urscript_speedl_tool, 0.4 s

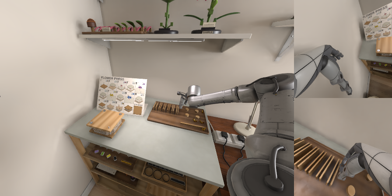R 276 504 715, -20 98 5, 29 1 96, 3, tips 17 37 123, 18 65 124, 7 47 71, -11 45 63. L -516 179 264, 0 100 0, 45 0 -89, 104, tips 9 10 133, 25 -112 135, 6 -113 135, -11 -113 131. Base. Head -27 30. Camera 558, 0 51 86, 100 0 0

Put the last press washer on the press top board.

speedl(in_tool([0.146, -0.109, -0.065, 0.25, -0.07, -0.45]), a=5) # right
rq_move(255) # right
set_thumb([0.000, 0.000, 0.000]) # right
set_index([0.000, 0.000, 0.000]) # right
set_middle([0.000, 0.000, 0.000]) # right
set_ring([0.000, 0.000, 0.000]) # right
speedl(in_tool([0.000, 0.000, 0.000, 0.00, 0.00, 0.00]), a=5) # left
rq_move(0) # left
set_thumb([0.000, 0.000, 0.000]) # left
set_index([0.000, 0.000, 0.000]) # left
set_middle([0.000, 0.000, 0.000]) # left
set_ring([0.000, 0.000, 0.000]) # left
set_base([0.000, 0.000, 0.000])
set_head([0.00, 0.00])
